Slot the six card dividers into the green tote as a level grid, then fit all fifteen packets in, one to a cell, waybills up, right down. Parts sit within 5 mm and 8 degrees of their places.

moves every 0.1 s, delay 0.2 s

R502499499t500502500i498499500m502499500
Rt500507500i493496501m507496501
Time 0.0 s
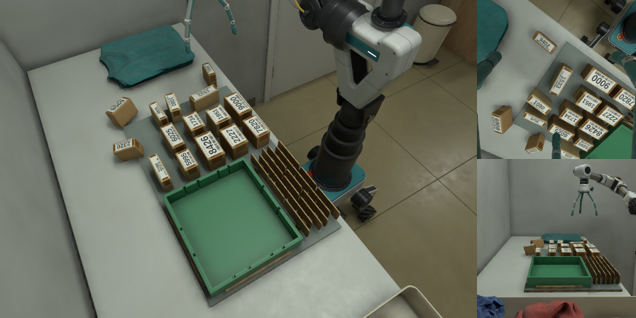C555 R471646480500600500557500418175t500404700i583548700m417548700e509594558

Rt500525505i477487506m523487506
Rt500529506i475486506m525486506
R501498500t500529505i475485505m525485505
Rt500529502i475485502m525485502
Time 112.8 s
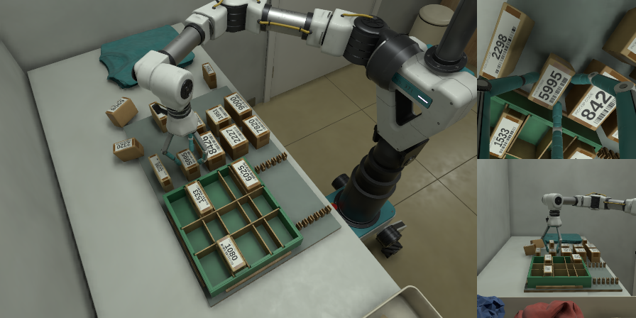C555 R463694392500600500586500551051t500465701i525516701m475516700e496625475

R502478500
R501461499
R502449499
R502450498
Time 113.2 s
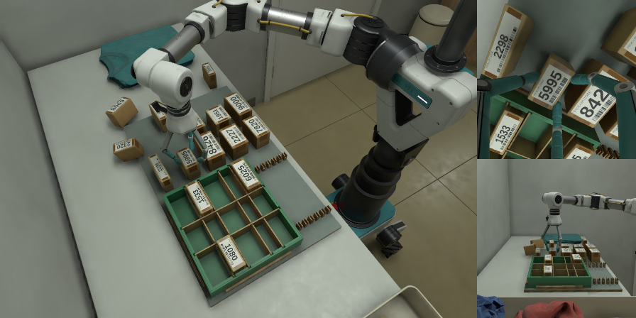C555 R463691393500600500586500551051t500465701i525516701m474516700e496624475

R502458499
R501473500
hold
hold
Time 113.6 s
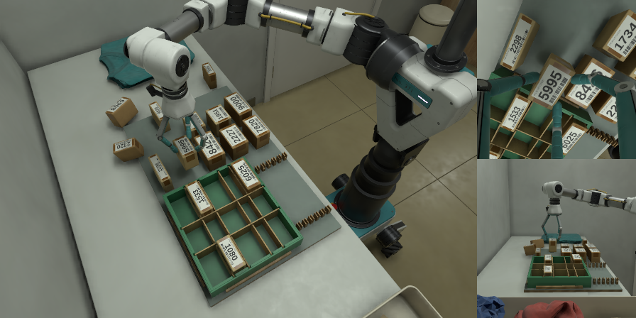C555 R463676392500600500586500551051t500465701i525516701m474516700e496619474

hold
hold
R509491495
R518486489501500501500e500491495
R535483478502500501500
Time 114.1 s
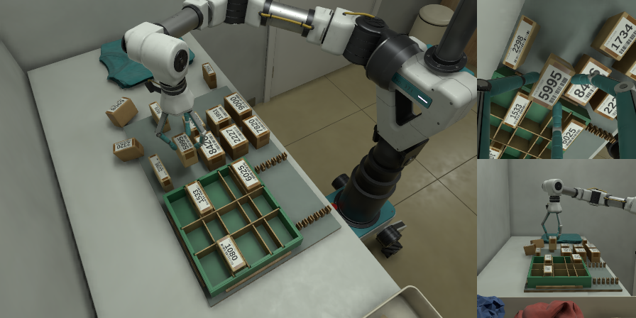C555 R463674392500600500586500551051t500465701i525516701m474516700e496617473

R550485469503500502500
R564490460504500502500
R572494455504500502500
R577497452504500502500
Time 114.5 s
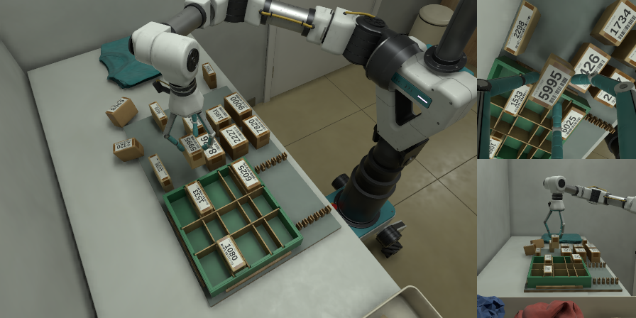C555 R473670386498600502586500551050t500465701i525516701m474516700e496613467

R578498452504500502500e496488449
R578499452504500502500
R575499454504500501500
R565500461503500501500
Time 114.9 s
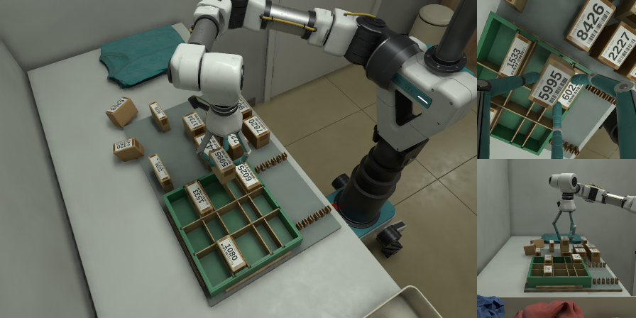C555 R497669371496600507586500551050t500465701i525516701m474516700e494609451

R552502469
R534511480501501500500
R519521490501501500500
R508526496
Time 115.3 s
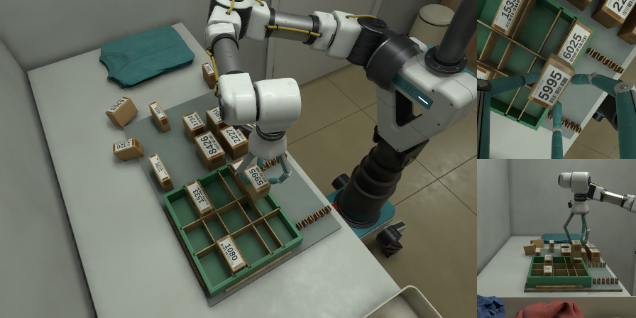C555 R515669360494599510586500551050t500465701i525516701m474516700e495607437

R503524499500500500500
R502516499
R502508500
hold
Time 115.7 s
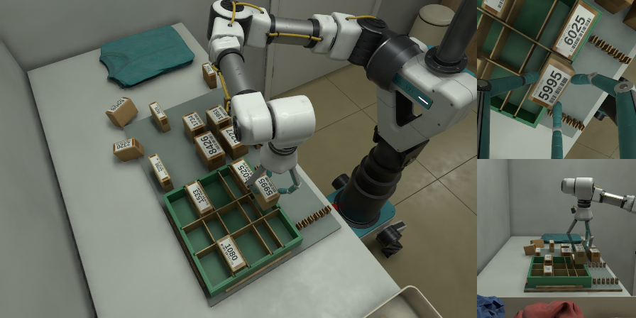C555 R520677358494599511586499551050t500465701i525516701m474516700e495611433

hold
hold
R501505499
R501510499
R502510498
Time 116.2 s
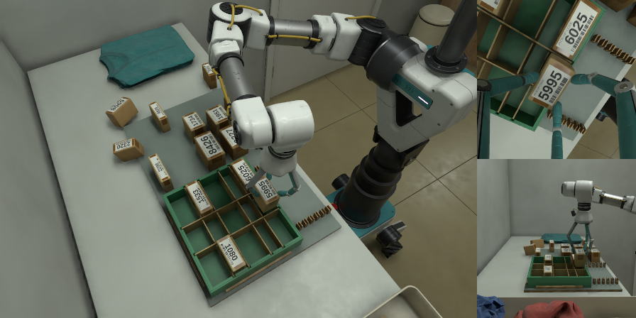C555 R520679358494599511586499551050t500465701i525516701m474516700e495611433

R503507497
R503506498
R502508499
R500511503496500498500
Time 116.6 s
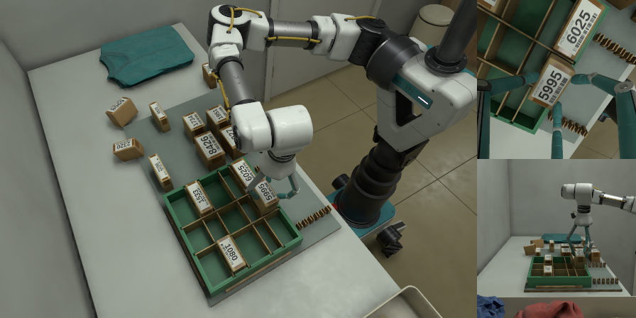C555 R520682357494599511586499551050t500465701i525516701m474516700e495613433

R497514507492500496500
R497519508491500495500
R497522507492500495500e496518529
R499520504
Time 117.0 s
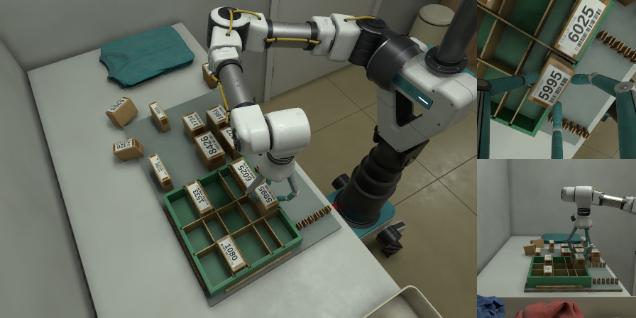C555 R520686357496600508586500551051t500465701i525516700m474516700e494616435

R500514501
R501507500
hold
hold
